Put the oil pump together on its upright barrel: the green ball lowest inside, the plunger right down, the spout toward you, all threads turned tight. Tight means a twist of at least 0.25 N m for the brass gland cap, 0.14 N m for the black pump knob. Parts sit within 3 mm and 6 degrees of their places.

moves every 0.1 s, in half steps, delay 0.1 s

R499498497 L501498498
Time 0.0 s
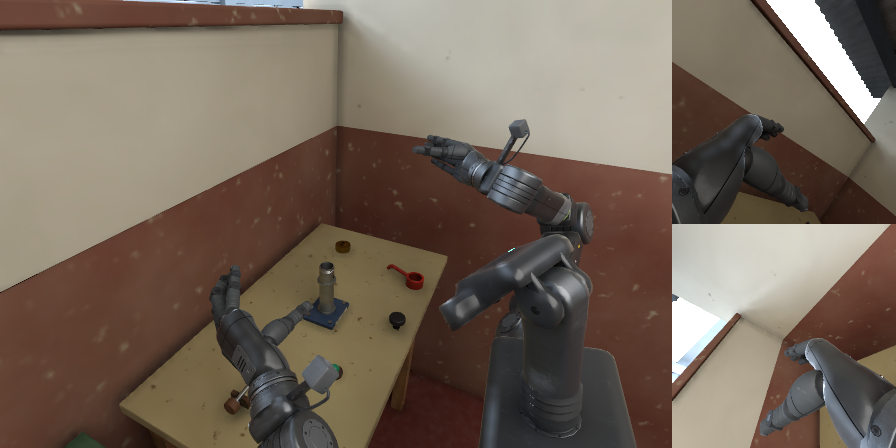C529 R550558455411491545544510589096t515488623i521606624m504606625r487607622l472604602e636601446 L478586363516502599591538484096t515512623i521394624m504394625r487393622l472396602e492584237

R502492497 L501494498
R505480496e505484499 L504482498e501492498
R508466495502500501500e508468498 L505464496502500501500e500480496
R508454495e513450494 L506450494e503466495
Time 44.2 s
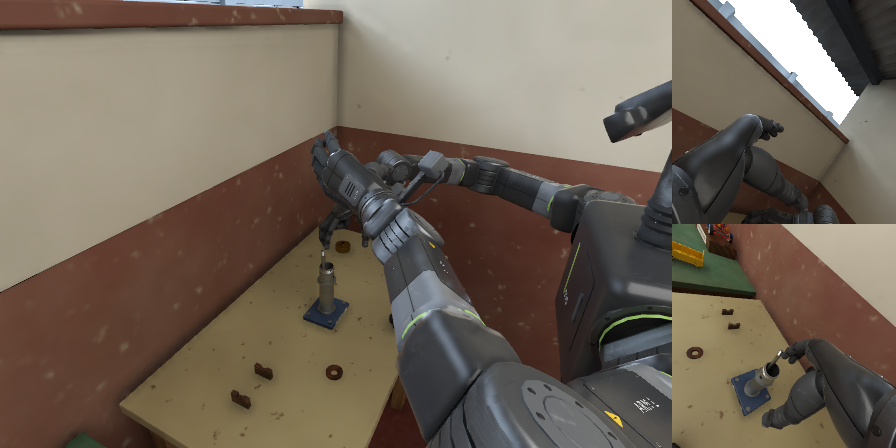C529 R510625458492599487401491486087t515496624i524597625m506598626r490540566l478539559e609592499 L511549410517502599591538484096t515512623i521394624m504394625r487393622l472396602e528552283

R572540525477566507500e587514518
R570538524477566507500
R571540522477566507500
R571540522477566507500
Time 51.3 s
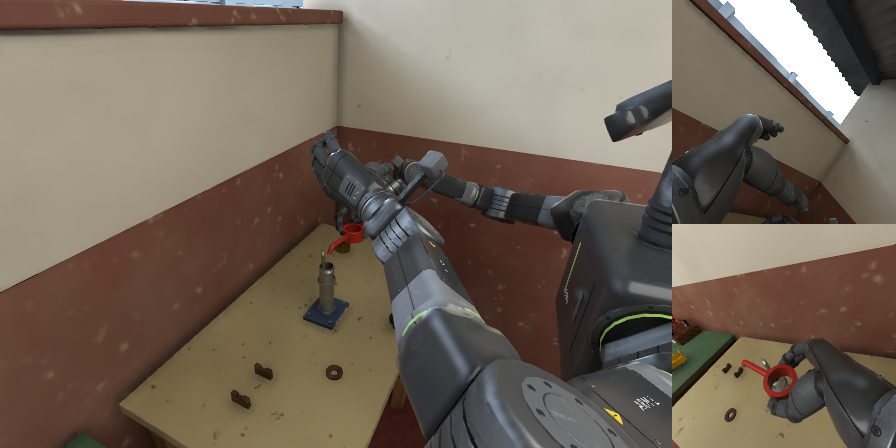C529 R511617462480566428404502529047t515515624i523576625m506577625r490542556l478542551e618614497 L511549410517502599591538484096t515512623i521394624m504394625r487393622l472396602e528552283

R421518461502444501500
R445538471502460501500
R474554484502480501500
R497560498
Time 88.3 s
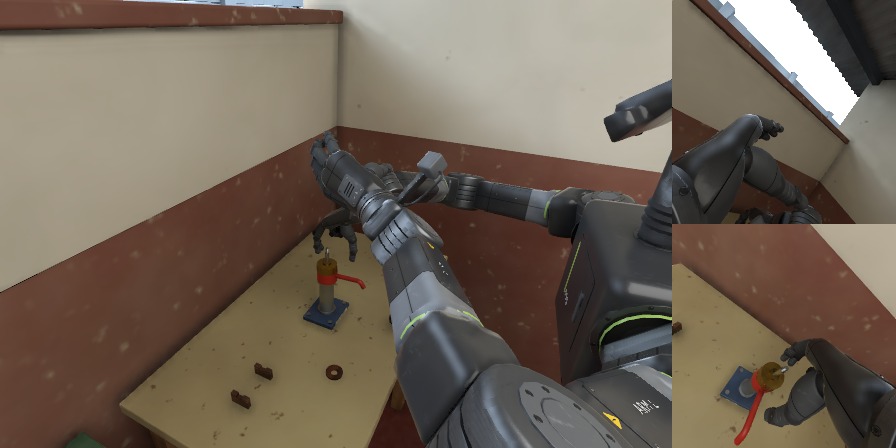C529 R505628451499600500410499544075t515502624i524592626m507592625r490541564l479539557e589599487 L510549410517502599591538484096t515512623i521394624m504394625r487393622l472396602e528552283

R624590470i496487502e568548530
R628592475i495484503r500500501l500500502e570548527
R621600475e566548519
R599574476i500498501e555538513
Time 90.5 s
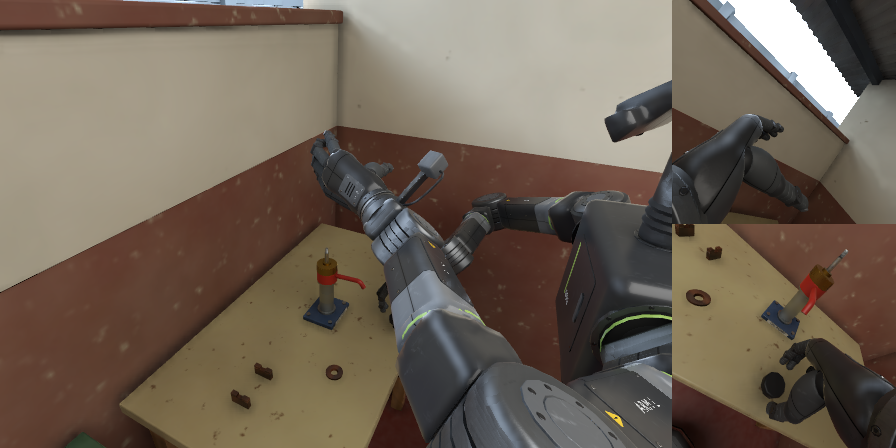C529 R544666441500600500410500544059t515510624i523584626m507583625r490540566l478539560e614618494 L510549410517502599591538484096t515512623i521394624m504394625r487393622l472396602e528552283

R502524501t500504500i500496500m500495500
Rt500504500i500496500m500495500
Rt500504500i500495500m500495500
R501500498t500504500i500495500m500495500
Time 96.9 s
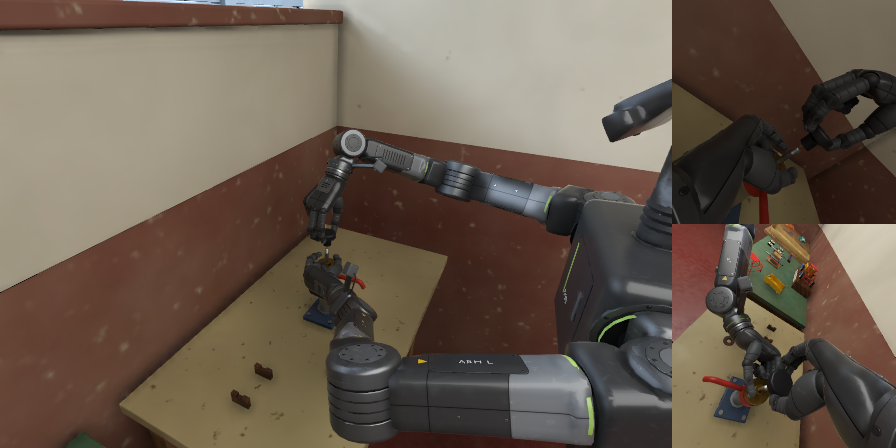C529 R497614454500600500441500420036t515520624i523571626m506570625r490543555l478541551e581590482 L497632454520504598598500480016t515475624i515431625m506457574r490460566l479461560e512600333

hold
R501498498
hold
R501500498 Lt500495500i500505500
R501502498502500501500
R499508497 Li500505500
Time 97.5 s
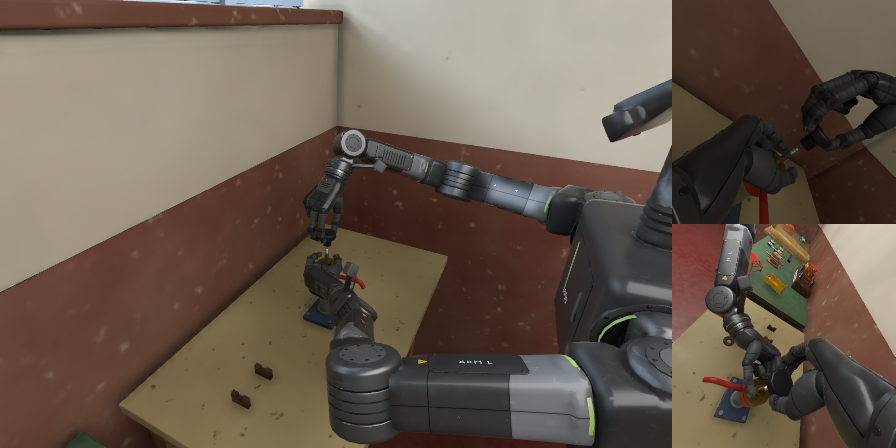C529 R497615453500600500441500420036t515520624i523571626m506570625r490543555l478541551e581590482 L497632454520504598598500480015t515474624i515432626m506457574r490460566l479461560e512600333

R501516498 Lt500496500i500505500
R502520497 Li500505500
R501520498 Lt500497500i501506500
R501512498499510502500 Lt500496500i501506500
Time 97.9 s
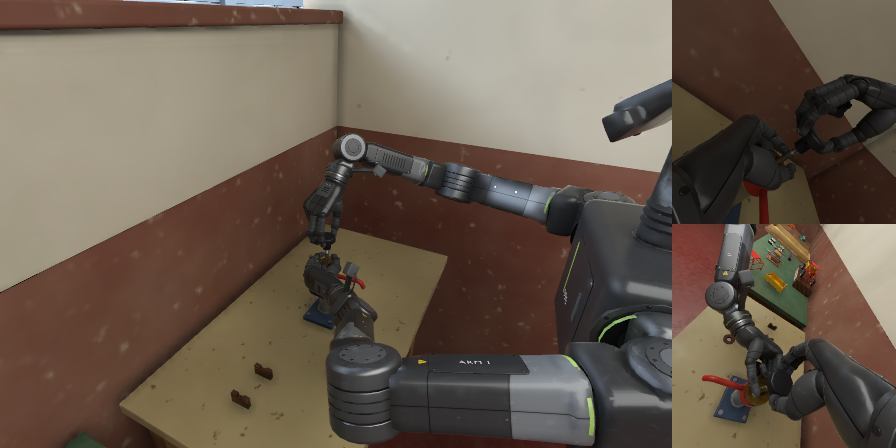C529 R496618453500600501441500420036t515520624i523571626m506570625r490543555l478541551e582592482 L497632454520504598598500480006t515469624i515439626m506457574r490460566l479461560e512600333

R501504498499532502500e521500520 Lt500496500i501506500
R503500499502558501500t500522495m500489496 Lt500496500i501506500
R501500498503584499500 Lt500496500
R501500498500600500500e525504520 Lt500496500i500501499
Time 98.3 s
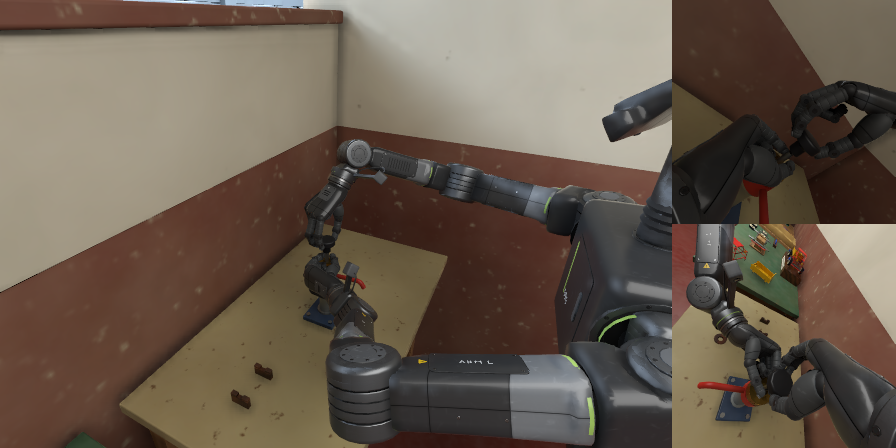C529 R496619453499600501426500433036t515520624i523570626m506570625r490543555l478541551e586592486 L497632454520504598598501480000t515465624i516444626m506457574r490460566l479461560e512599333

R500500500500608500500 Lt500496500
R500500500500610500500e493500493 L501498498t500495498i501510497
R500500500500610500500 Lt502481492i504526490m500500497r500500498l500500498
R501500498500602500500 Lt504469483i508538479r500500497l501500497
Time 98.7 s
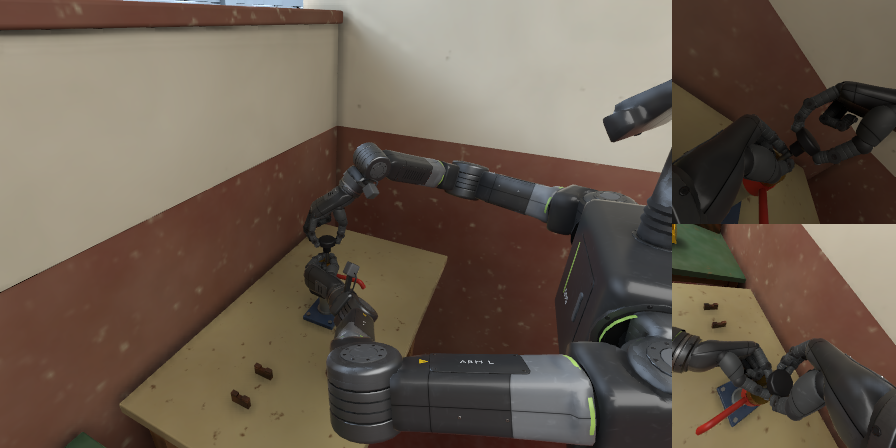C529 R496619454500600501400500498036t514520624i524570626m507570625r490543555l478541551e588592488 L497632454520504598598501480000t515461624i516445626m506457574r490460566l479461560e512600333

R500500500502584501500 Lt505464479i509541474m500500497r500500497
R500498500502556501500 Lm500500497r500500497l501499497
R502498501501528498500t503522495i499491498 Li509538476m500500497r500500497
R502498501501510498500 Lm500500497r500500497l500500498
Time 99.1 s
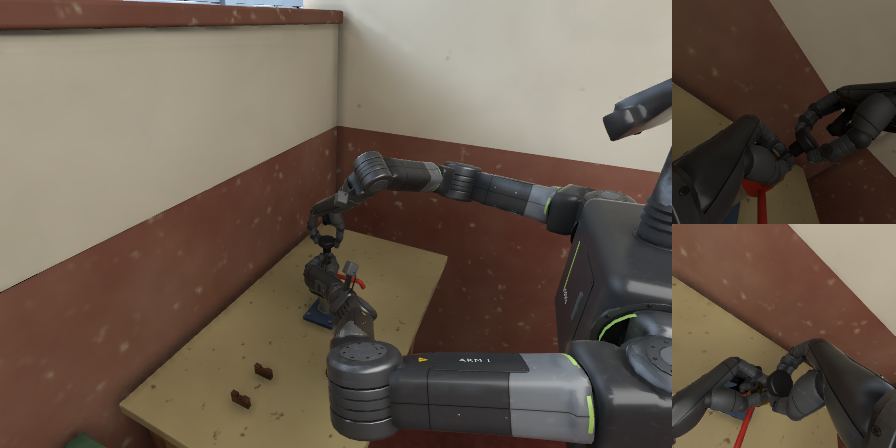C529 R496619454500600501415499553036t513519624i523570626m507570625r490543555l478541551e582590483 L497632455520504598598500480000t516459623i517449625m506457570r490460562l479461556e512600334

Lt505466481m500500497r500500497l500500498
hold
R501500498t502518496i499493498m499492497 Lm500500497r500499497l500499498
R501498498t501507499i500497499m500497499
Rt500499500i500501500m500501500
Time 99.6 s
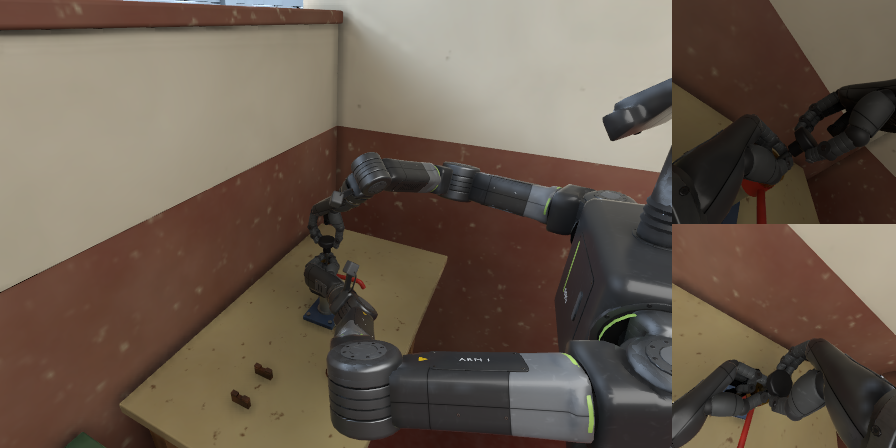C529 R496619454500600501418500557036t515519624i524570625m506569625r490543555l478541551e581590482 L497632455520504598598500480000t515459623i517449625m506457565r490459558l478460553e513600334

Rt500499500 Lm500499498r500499499l500499499
R502498497500498500500t500499500i500502500m500502500
R502496497500480500500t500499500i500503500m500503500
R502496497500458500500t500496500i500506500m500506500r500499501l500500501 Lm500499499r499499499
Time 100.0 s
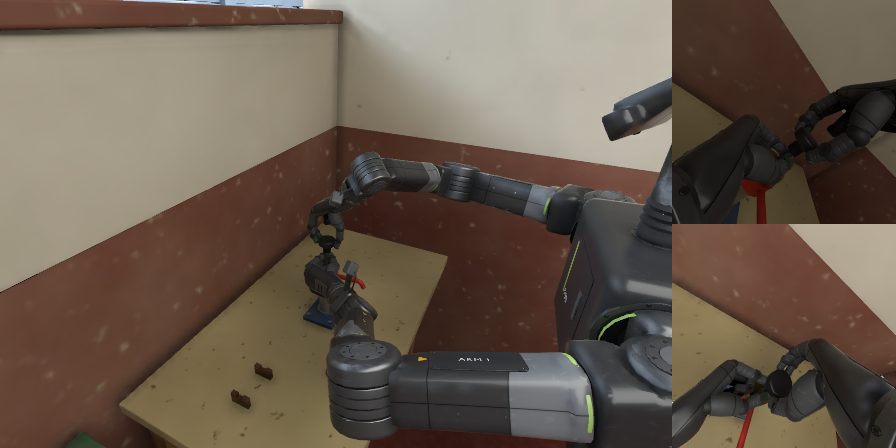C529 R496619454500600501417500555041t515516625i524572625m507571625r490543555l478541551e581590482 L497632455520504598598500480000t516459623i517449625m506456563r490458557l478459552e513599334

R502496497500428500500t500491499i500511500m500511500r500498504l500499503e533504530
R503496495500404500500t500487500i500515500m500515501l501497504
R502494497500392500500t500492500m500512500r500498506l501498505
R502494497499392502500r500500504
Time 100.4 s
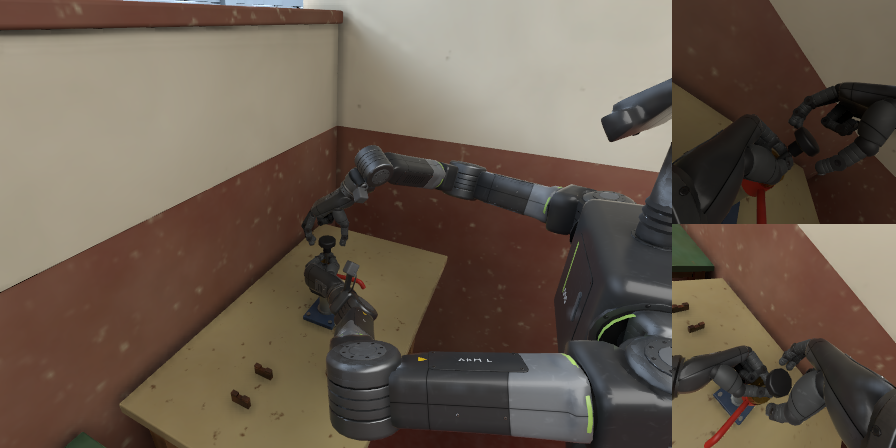C529 R497619454501600502400501505065t515505624i524586626m507585626r490541559l478539554e587591487 L497632455520504598598500480000t515459623i517449625m506455562r490458556l478458551e512600334

R500494496499394502500r500500502
R501494494499394502500r500500502l500500502
R501494494497408501500r500500502
R503494495497428501500r500500502l500500502
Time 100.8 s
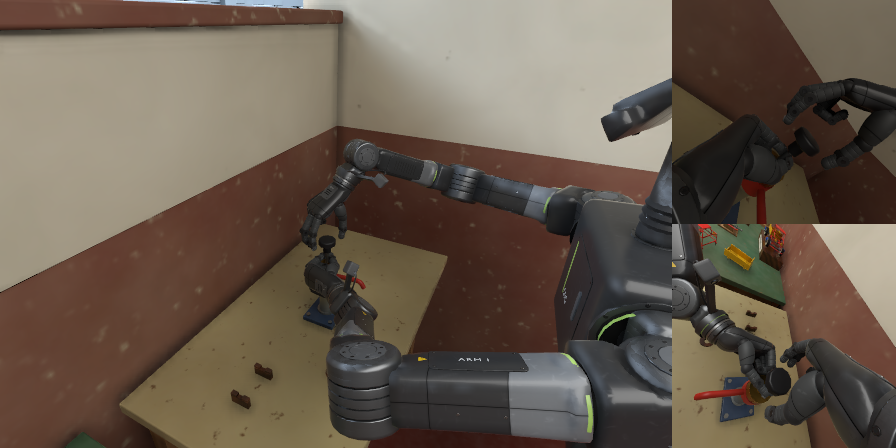C529 R497619454500600501422500438070t515504624i524589625m507589625r490541563l478539558e587594486 L497632455520504598598500480000t515459623i517449625m506455562r490458556l478458551e512600333

R493504484498456499500r500500502
R483516466500480500500
R490518452l501500501
R507510446
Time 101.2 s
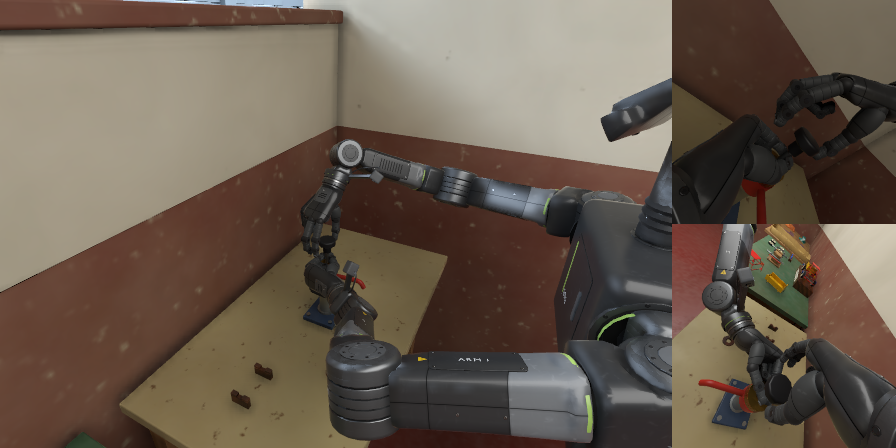C529 R495621450500600500441500419071t515503624i524589625m507589625r490541565l478539559e580594480 L497632455520504598598500480000t516459623i517449625m506455562r490458556l478458551e512600333

R507500443e498502496
R488498446t501508501
R463498461t499509501
R447498484t496511501
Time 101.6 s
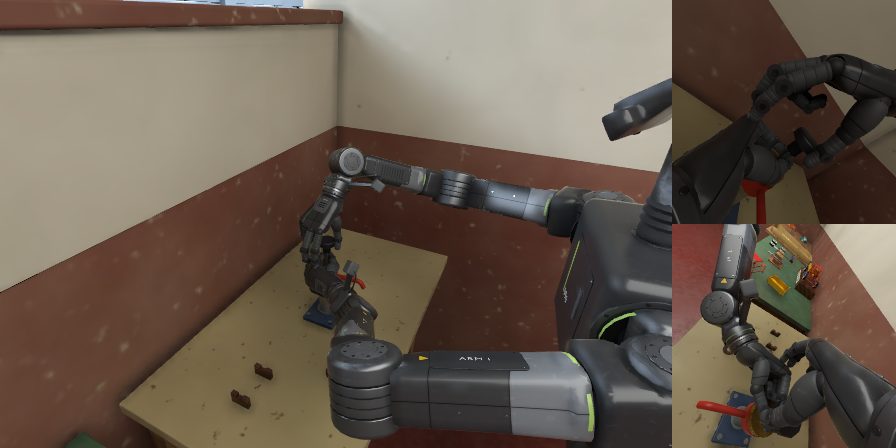C529 R494622441500600500441500419076t521498624i524589625m507589625r490541566l479539560e579595479 L497632455520504598598500480000t515458623i517449625m506455562r490458556l478458551e512600333

R448500515t491509500
R462500543t489504499
R490504555t488498499
R516504554t492492499 L500498488500498500500
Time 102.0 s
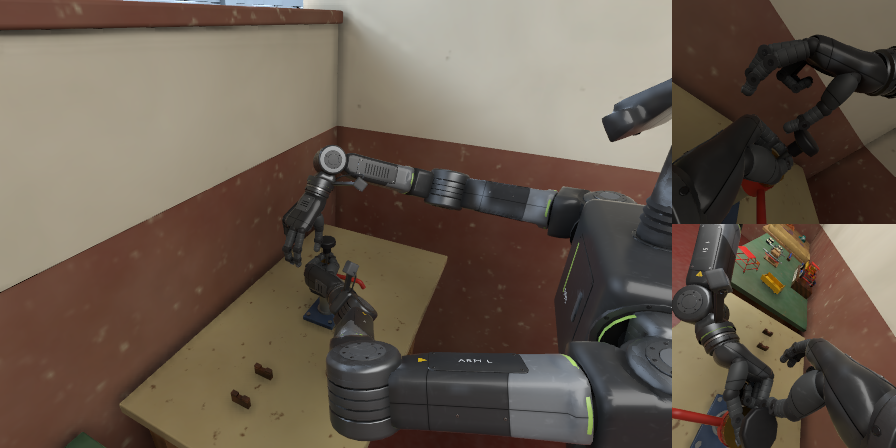C529 R485621444500600500441500419059t515515624i524589625m507589625r490541566l479539560e572591471 L497632455520504598598500480000t515459623i517449625m506455562r490458556l478458551e513600334

R540502534t497490500
R555500510t501490500
R553498478t504492500
R541498455t508496500
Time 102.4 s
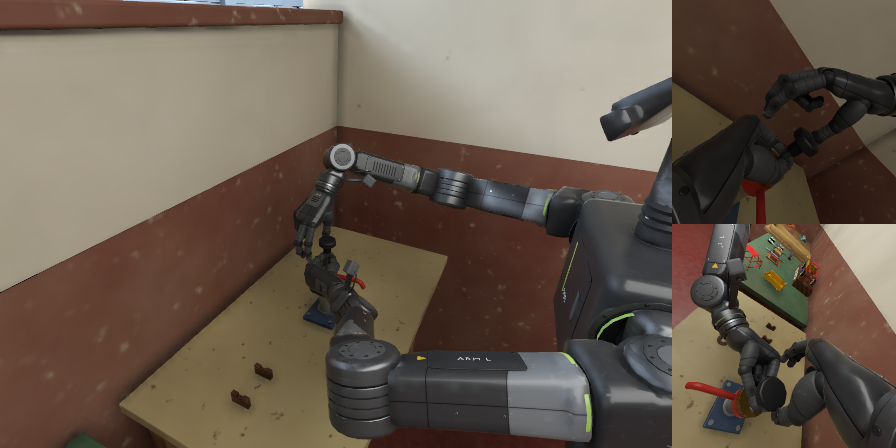C529 R491622450500600500441500419069t505505623i524589625m507589625r490541566l479539560e577593477 L497632455520504598598500480000t516458623i517449625m506455562r490458556l478458551e512599334

R515496444t510501501e503504502
R487496441t509505501e479492480
R461494457t504507501 L499498490
R447496484t499508501
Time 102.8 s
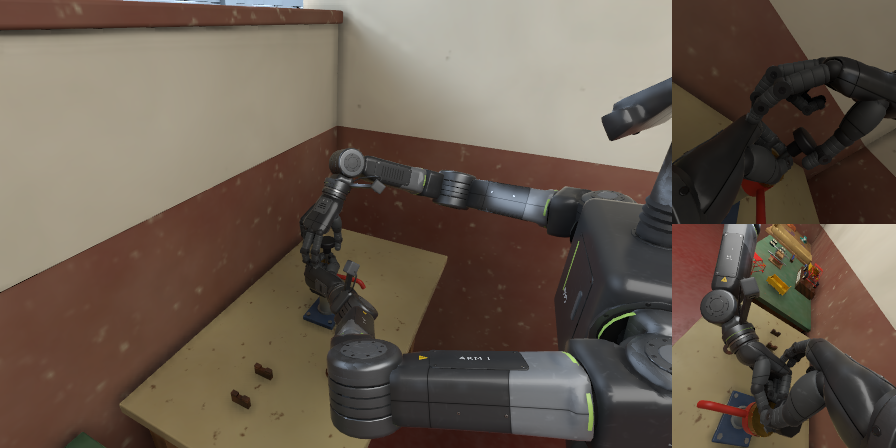C529 R494622441500600500441500419076t521498624i524589625m507589625r490541566l479539560e579595479 L497632455520504598598500480000t515458623i517449625m506455562r490458556l478458551e512599333

R448496515t494508500
R461498542t489504500
R487502555t487498499
R514504558t488491499
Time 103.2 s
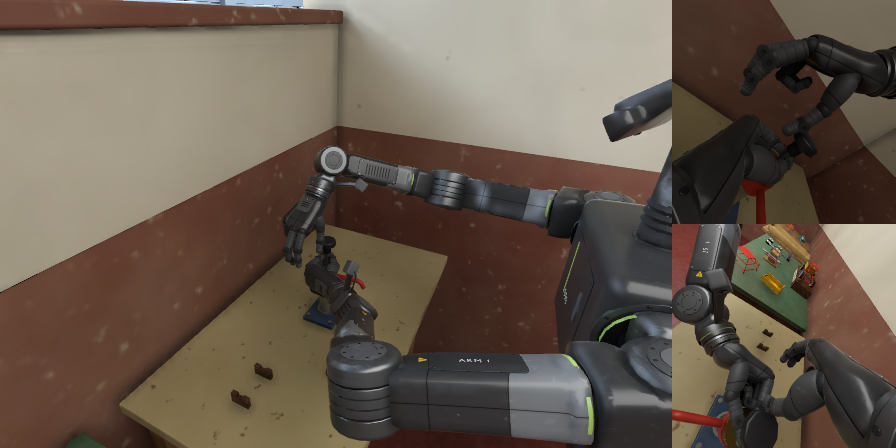C529 R485621443500600500441500419058t520516624i524589625m507589625r490541566l479539560e572591471 L497632455520504598598500480000t515459623i517449625m506455562r490458556l478458551e513600334

R540504538t494487499
R555500513t500487500
R547498496t504490500
R524498491t507495501
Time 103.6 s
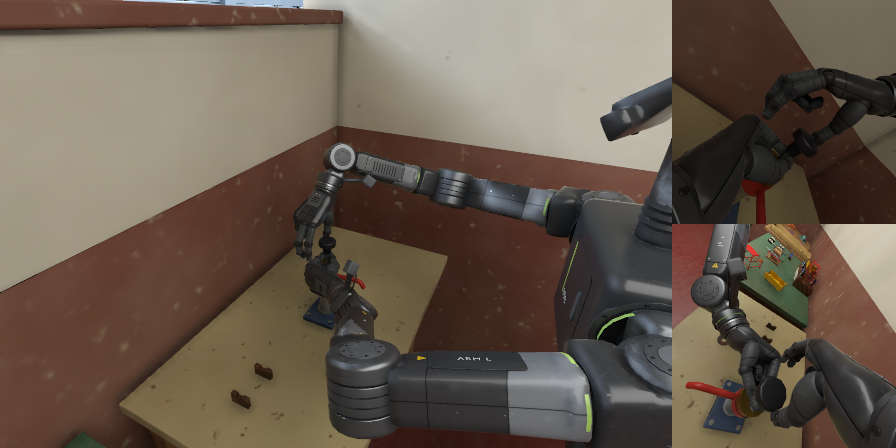C529 R492622450500600500441500419072t507502623i524589625m507589625r490541566l479539560e577593477 L497632455520504598598500480000t515458623i517449625m506455562r490458556l478458551e512599334

Rt506498501
Rt504502501
Rt503505501
Rt502506500
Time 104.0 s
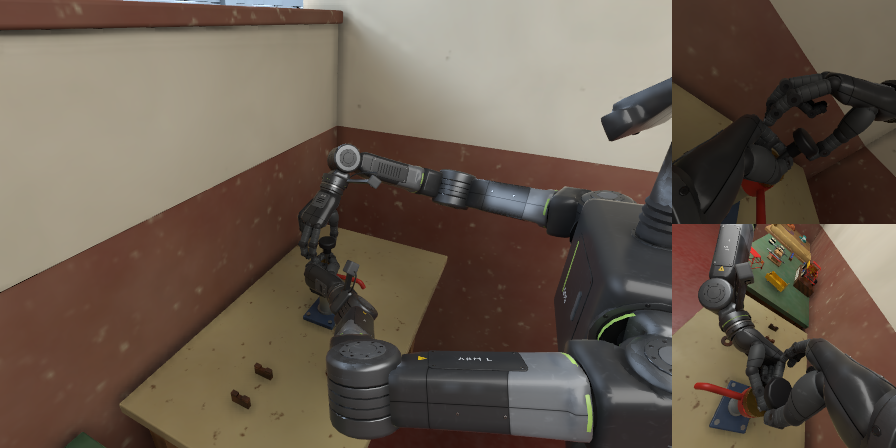C529 R494622449500600500441500419075t514499624i524589625m507589625r490541566l479539560e579595479 L497632455520504598598500480000t515458623i517449625m506455562r490458556l478458551e512599334

Rt502506500
R501496494t502506500
R501494491t502506500
Rt502507501
hold
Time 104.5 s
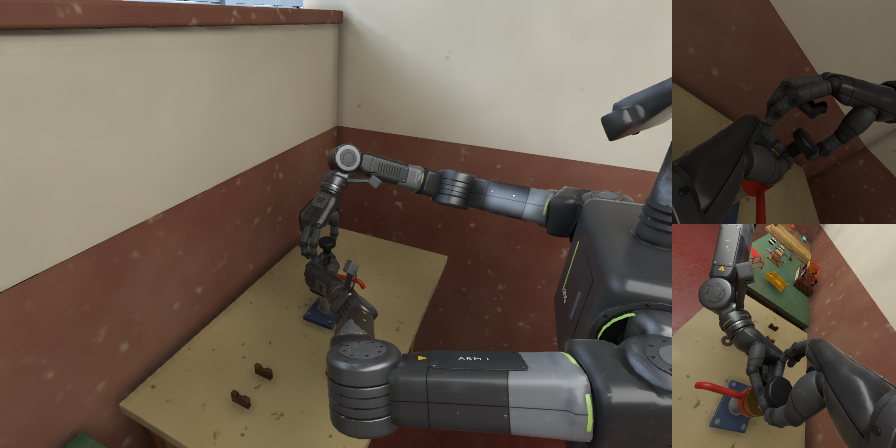C529 R494622450500600500441500419073t515501624i524589625m507589625r490541566l479539560e579595479 L497632455520504598598500480000t515458623i517449625m506455562r490458556l478458551e512599334

Rt502508501
hold
Rt502509500
R501496491
R505496484t502510500
R514496466t502510501
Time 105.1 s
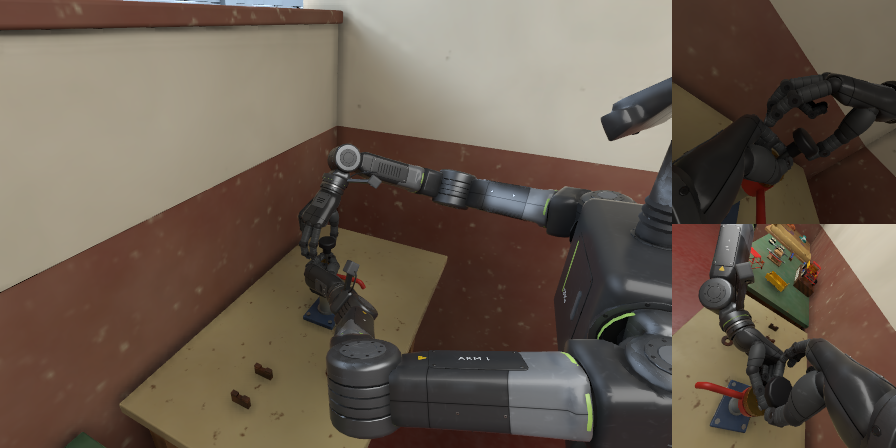C529 R494622450500600500441500419072t515502624i524589625m507589625r490541566l479539560e579595479 L497632455520504598598500480000t515458623i517449625m506455562r490458556l478458551e512599334

R515494448
R497494440t502512501e488496488
R473496448
R453498474t497509500
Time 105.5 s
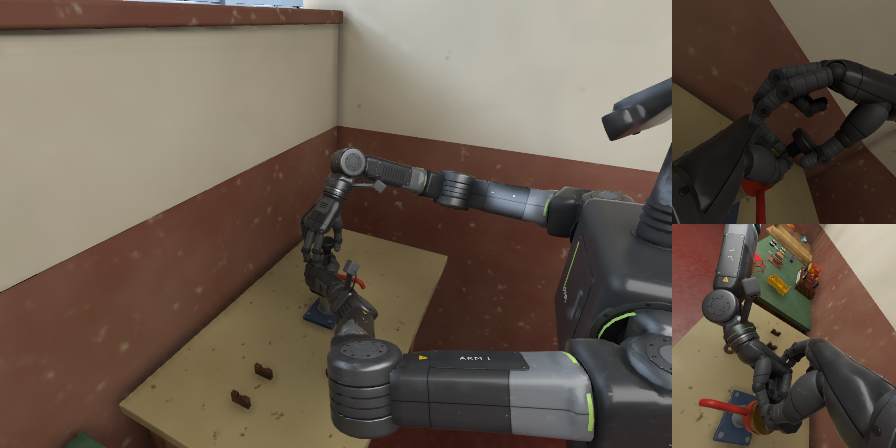C529 R495622441500600500441500419067t520507625i524589625m507589625r490541566l479539560e580596479 L497632455520504598598500480000t515458623i517449625m506455562r490458556l478458551e512599333

R448498501t495504500
R455500528t493500500
R474502547t492496500
R503504553t493492499
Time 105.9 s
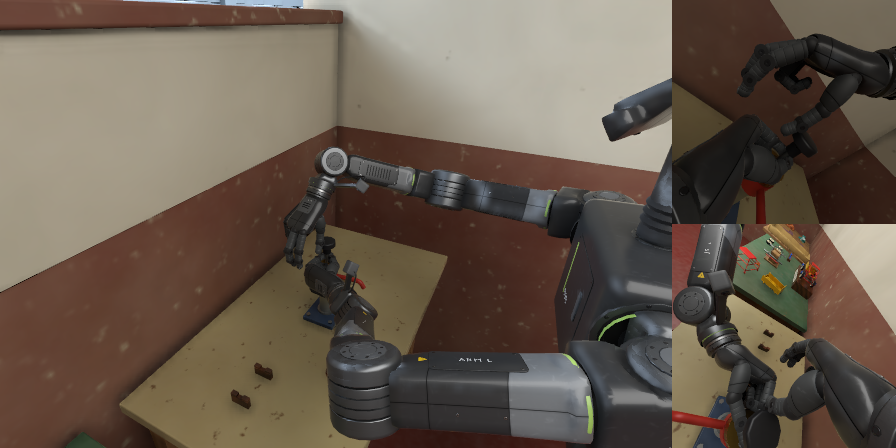C529 R485621442500600500441500419058t517516625i524589625m507589625r490541566l479539560e572592471 L497632455520504598598500480000t515458623i517449625m506455562r490458556l478458551e513600334

R530504547t496489499
R553500525t499488499
R560498497t503489500
R552498464t508492500
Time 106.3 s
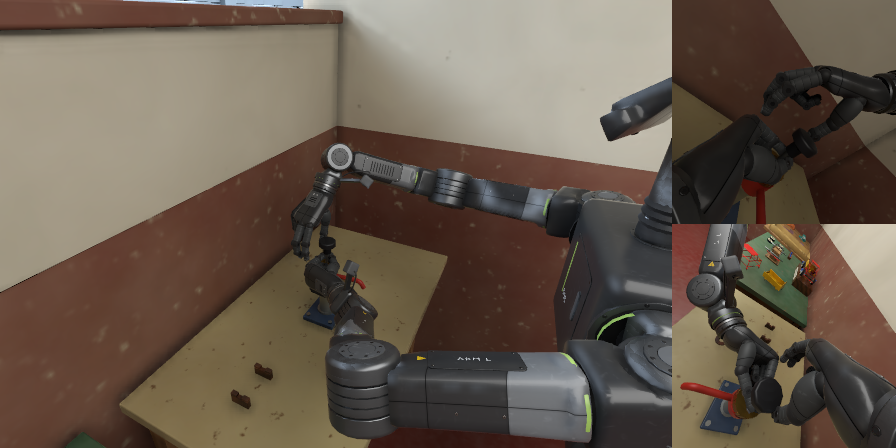C529 R491622450500600500441500419069t506505623i524589625m507589625r490541566l479539560e576593476 L497632455520504598598500480000t515458623i517450625m506455562r490458556l478458551e512599334

R532498444t510498501e517510515
R501498437t509502501
R472498446t505505501
R450498470t501506501
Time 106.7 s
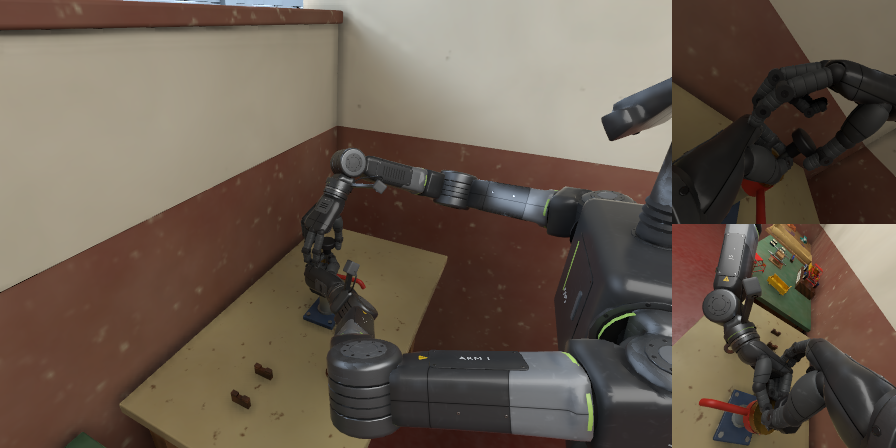C529 R495622441500600500441500419077t519497624i524589625m507589625r490541566l479539560e580595480 L497632455520504598598500480000t515458623i517449625m506455562r490458556l478458551e512599334

R444498499t497507500
R453498530t493506500
R472500553
R505500561t490496500
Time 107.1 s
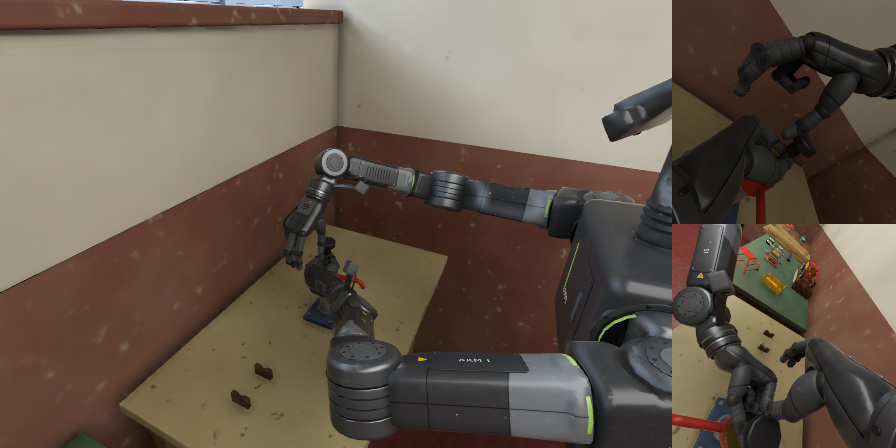C529 R485622441500600500441500419062t521512625i524589625m507589625r490541566l479539560e572592471 L497632455520504598598500480000t515458623i517449625m506455562r490458556l478458551e513599334

R532502552t493491499
R556502527t498489499
R562500498t503490500
R554498465t507493500e538518537
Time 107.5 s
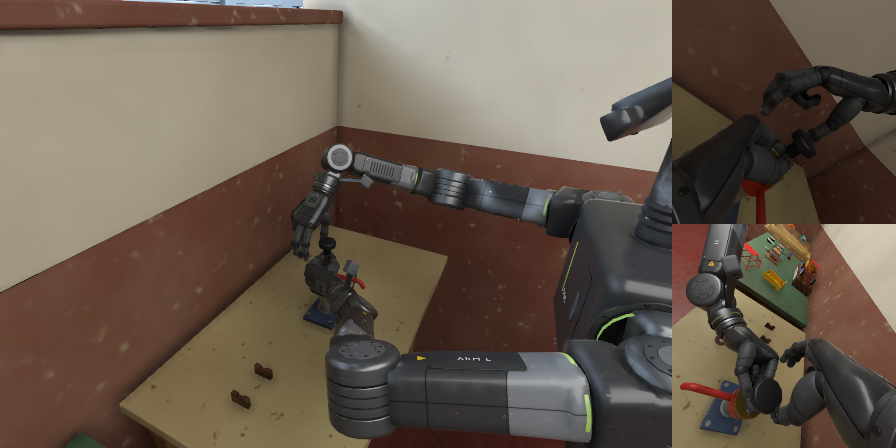C529 R491622450500600500441500419070t506504623i524589625m507589625r490541566l479539560e576593476 L497632455520504598598500480000t515458623i517449625m506455562r490458556l478458551e512599334

R532496444t509498501e514504516
R501498437t508502501e490500489
R472496446t504505501
R450498470t501507501
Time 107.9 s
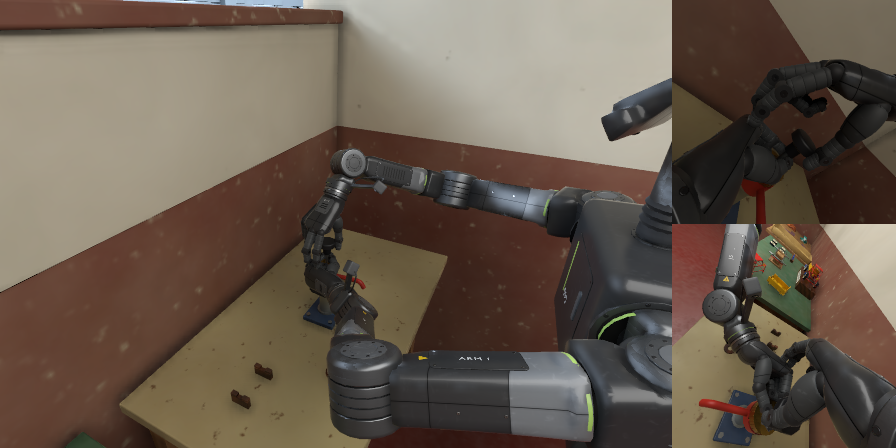C529 R495622441500600500441500419077t518497624i524589625m507589625r490541566l479539560e580595480 L497632455520504598598500480000t515458623i517449625m506455562r490458556l478458551e512599334

R440498499t497508501
R441498532t493506500
R459500559t491502500
R497502578t491498499
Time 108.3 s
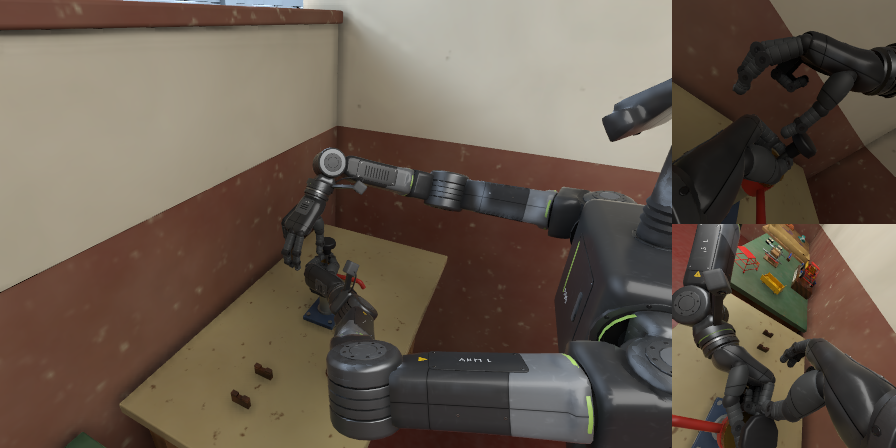C529 R484622442500600500441500419065t519509625i524589625m507589625r490541566l479539560e571592470 L497632455520504598598500480000t515458623i517449625m506455562r490458556l478458551e513600334

R536496571t495497499
R573480542t499497500
R585474510t501498500e569518575
R560480494t502499500e545508546
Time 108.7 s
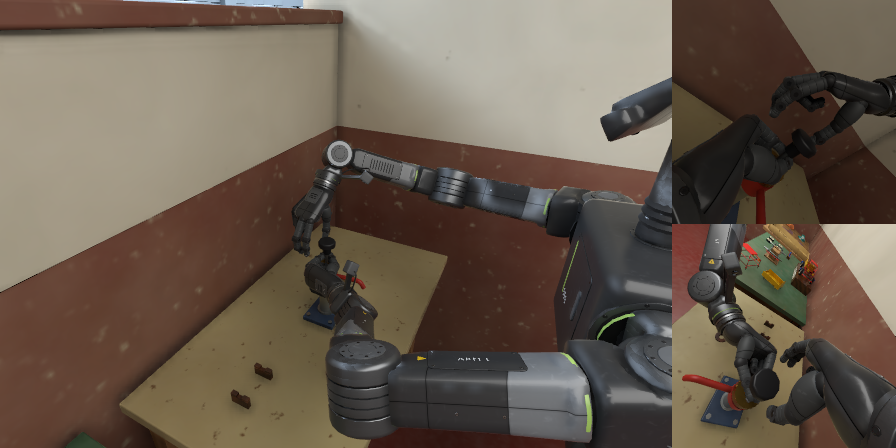C529 R492621454499600500441500419069t513505624i524589625m507589625r490541566l479539560e576592476 L497632455520504598598500480000t515458623i517449625m506455562r490458556l478458551e512599334

R523492493e513500513
hold
hold
Rt500502500i500499500m500499500
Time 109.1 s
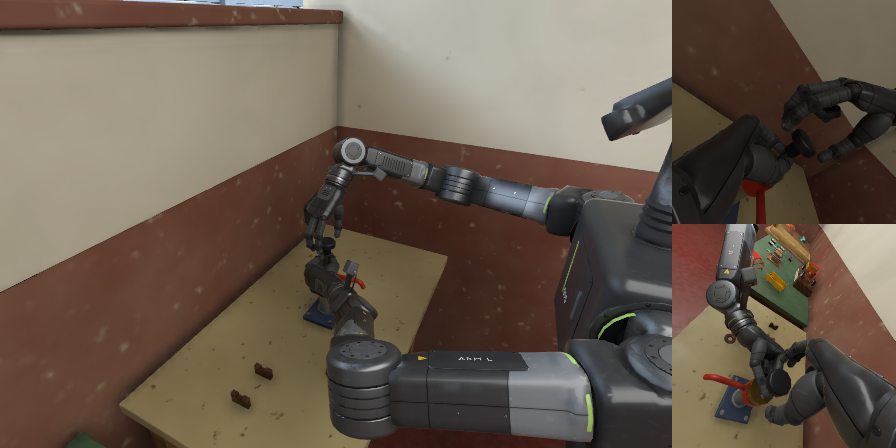C529 R497619454500600500441500419069t515505624i524589625m507589625r490541566l479539560e582593482 L497632455520504598598500480000t515458623i517449625m506455562r490458556l478458551e512599334

R501496494t500506500i500495500m500495500
hold
Rt500506500i500495500m500495500
Rt500505500i500495500m500495500
R502498497t500504500i500495500m500495500
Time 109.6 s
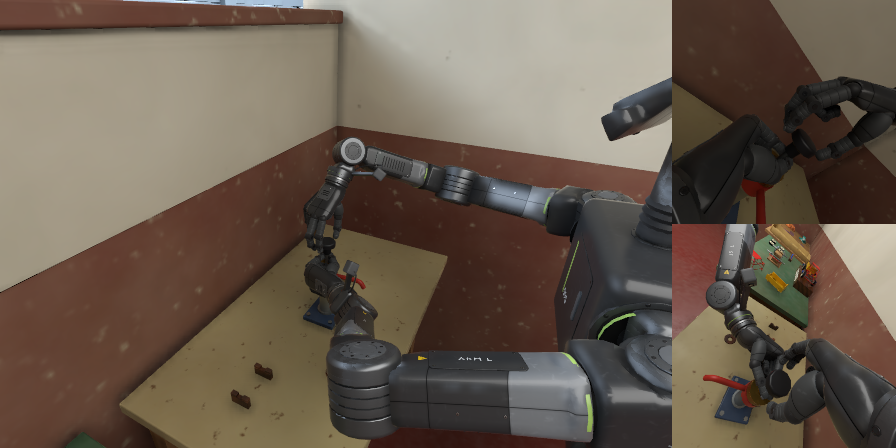C529 R497619453500600500441500419059t515510624i524584625m507584625r490541566l479539560e582593482 L497632455520504598598500480000t515458623i517449625m506455562r490458556l478458551e512599334

Rt500504500i500495500m500495500
Rt500504500i500495500m500495500
Rt500504500i500495500m500495500
Rt500504500i500495500m500495500
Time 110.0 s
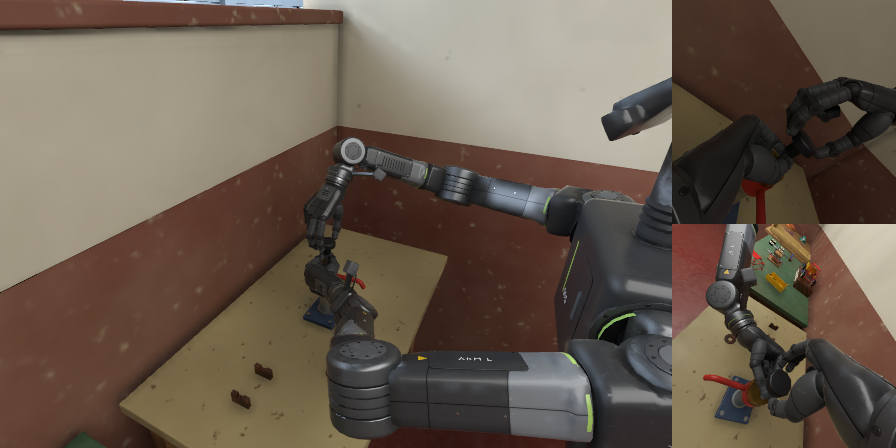C529 R497619453500600500441500419047t515515624i524577626m507578625r490541566l479539560e582593482 L497632455520504598598500480000t515458623i517449625m506455562r490458556l478458551e512599334

Rt500504500i500494500m500495500
Rt500504500i500494500m500495500
Rt500504500i500499500m500495500
Rt501507499i499496499m500497499 Lt505467481i509538475r500499500l500500499
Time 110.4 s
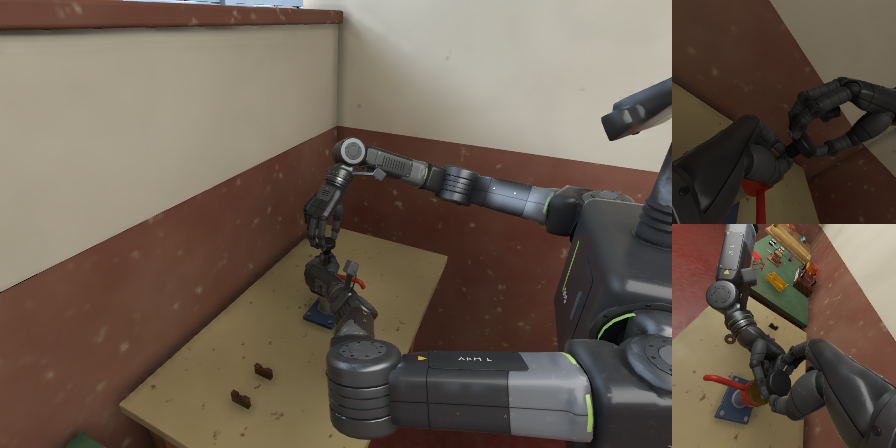C529 R497619453500600500441500419037t515519624i524572626m507572626r490541566l479539560e582593482 L497632455520504598598500480000t515458623i517449625m506455562r490458556l478458551e512599334

Rt502522495i498488497m499491497r500500498l500500498
R502498497t503536487i498481494m499484493r500500497l500500497
R502502497t504539485i498479493m499482492l501500497
R500506496t504539485i497478493m499480492r500500497l501501497
R500512496r500500497
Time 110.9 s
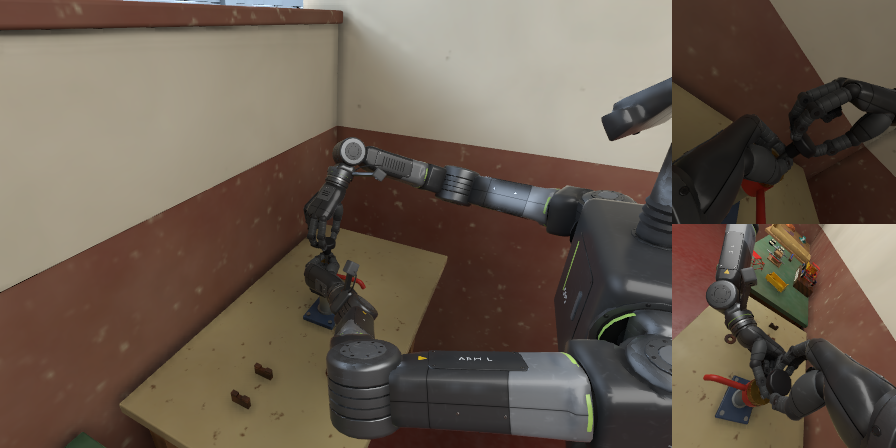C529 R497619453500600500441500419033t515522624i525570625m506571624r490541563l479539557e582593482 L497632455520504598598500480000t515458623i517449625m506455562r490457556l478458551e512599334

R500516496501502498500m500481493l500500498
R500518496501518498500r500500497l500500498
R499518497501536498500
R499518497501560498500r500501497l500501498
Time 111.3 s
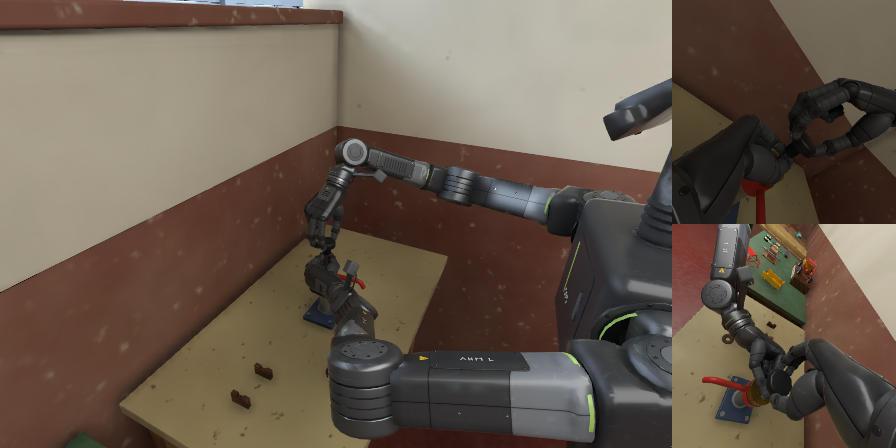C529 R497620453500600500435500424033t514522624i524570625m506570624r490541559l479540554e582594482 L497632455520504598598500480000t515458623i517449625m506455562r490457556l478458551e513599334

R499516497501578498500
R500516500500588500500
R500516500500590500500t509540485i497480494r499501499l500501499
R499516502500590500500e507492507
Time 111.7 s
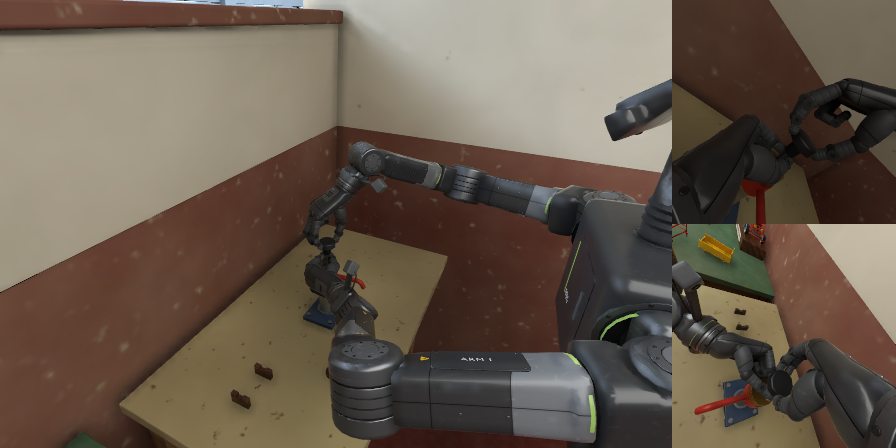C529 R497620453499600500406499465033t510522624i525569625m507571625r490541557l479540552e588594487 L497632455520504598598500480000t515458623i517449625m506455562r490457556l478458551e513600334

R499516502501588498500t513540485r500501499l500501499e493490496
R499516502501576498500e486490492
R499516502501558498500e486498489
R502516501501534498500t515540484
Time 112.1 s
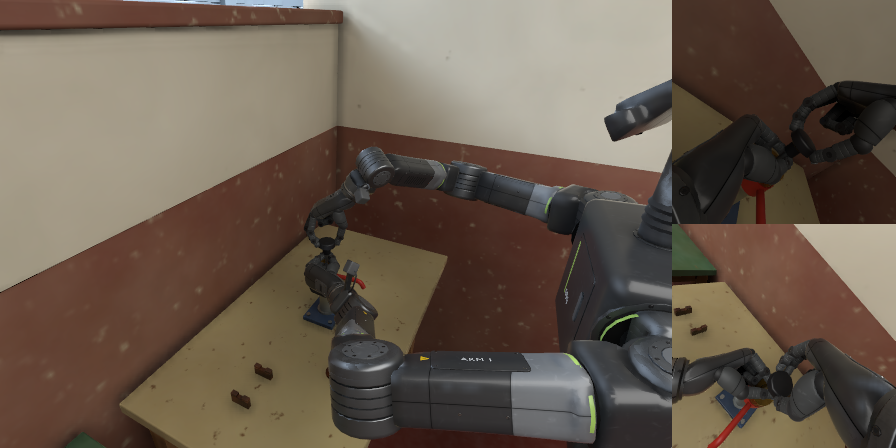C529 R496620453499600500402499518033t508522624i525568625m507571625r490542556l478542551e587592487 L497632455520504598598500480000t515458623i517449625m506455562r490457556l478458551e513600334

R502516501
Rt516541484m498480493
hold
Rt517541484i496481494
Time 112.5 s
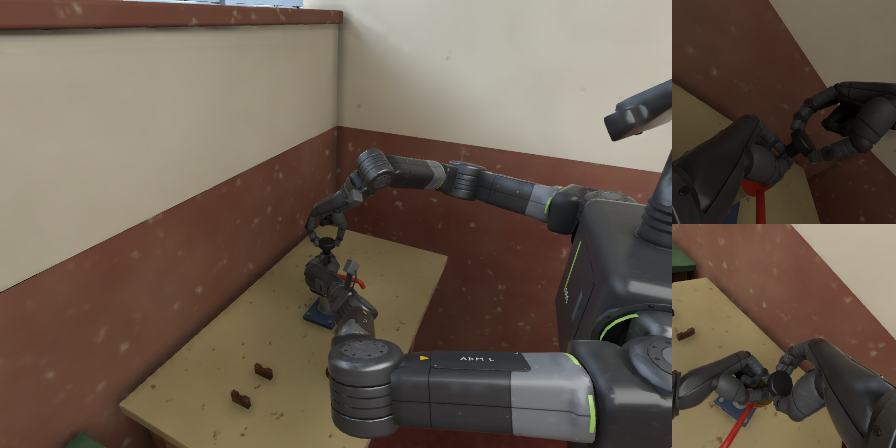C529 R496620453499600500404499527033t509522624i525568625m507571625r490542556l478542551e586591486 L497632455520504598598500480000t515458622i517449625m506455562r490457556l478458551e513599334

hold
hold
R501506498t509522495i498490498m499490497 Lt502483493i504521490
R501498498t498500500i500499500m501500500 Lt500499500i500501500
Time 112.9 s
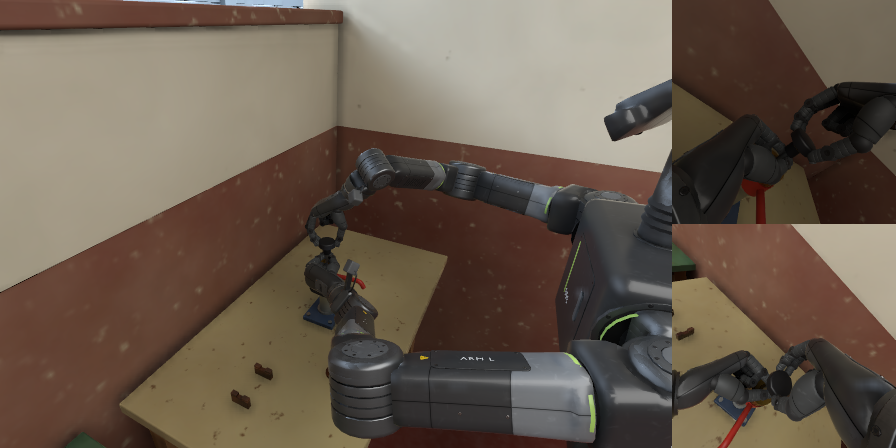C529 R496620453499600500404499527033t512521624i525569625m506570625r490542556l478542551e586591486 L497632455520504598598500480000t515458623i517449625m506455562r490457556l478458551e512599334

R501496498t497500500i501500500m501501500 Lt500501500i500499500
Rt498499500i500501500m500502500 Lt500501500i500499500
Ri500502500m500502500 Lt500500499i500500499
Rt499499499i500503500m500503500 Lt500500499i500498500
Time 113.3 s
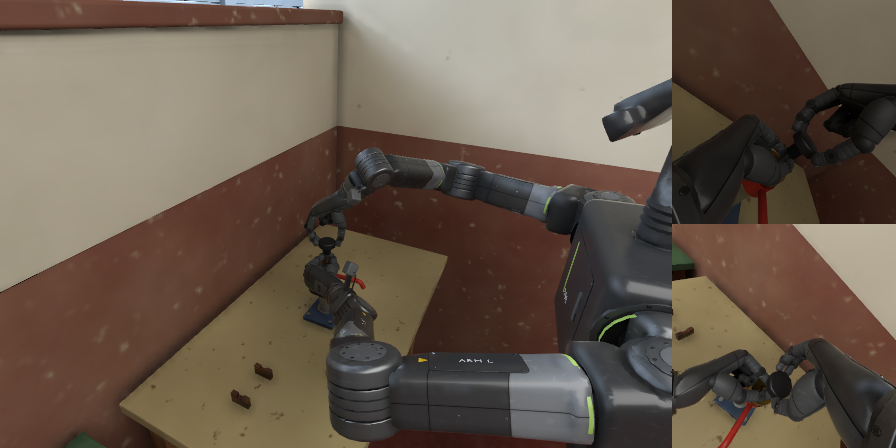C529 R496619453500600500404500528038t510518624i525570625m507572625r490542556l478542551e586591486 L497632454519504598598500480000t515463624i516446626m506455562r490457556l478458551e512599333

Rt502493499i500508500m500508500r500499502l500498502 Lt500507499i498487499m500501504r500502503l501501503
Rt504488499i499513500m500513500r500498506l501497503 Lt500516500i498479498m500502507r500501503
Rt504487500i499516500m499516500l500498505 Lt500520501i498475498m500503505r500502507l501502506
Rt503492501i499511500m499510500 Lt500512501i500489499m500500505l500501503
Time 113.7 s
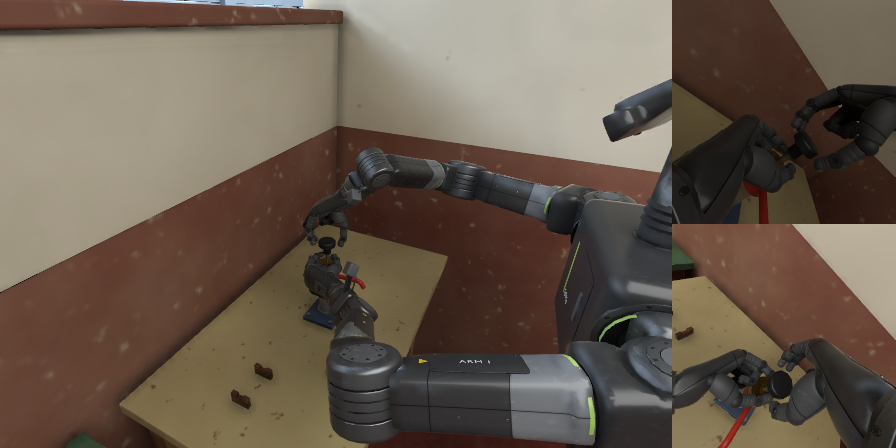C529 R496619453500600500404500528058t513509623i525581626m507583625r490541560l479539554e586591486 L497632454519504598598500481014t515473623i515431625m507457568r490458559l478460553e512599333

Rm500504500r500500502l500500502 L501498498t500504500m500499505r500500504
Rr500500502l501500502 Li501503500m500499505r500500502l500500502
Rr500500502 Lt500499500r500500502
Rt500501500r500500502
